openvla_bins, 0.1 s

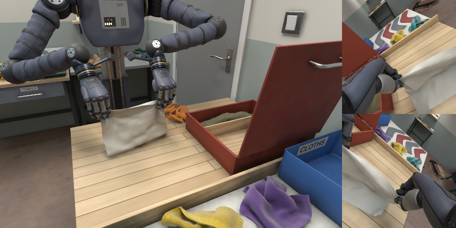R -228 3 735, 6 86 51, 56 39 -73, 0, tips 13 40 124, 21 47 125, 4 48 126, -12 47 121, -28 49 109. L -44 -35 810, -7 90 43, -45 -42 79, 0, tips 14 -44 125, 21 -53 126, 4 -51 125, -12 -47 122, -27 -49 110. Base. Camera 1304, 1 -89 -46

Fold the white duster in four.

128 128 128 128 128 128 0 128 128 128 128 128 128 128 128 128 128 128 128 128 128 128 128 128 128 128 128 128 0 128 128 128 128 128 128 128 128 128 128 128 128 128 128 128 128 128 128
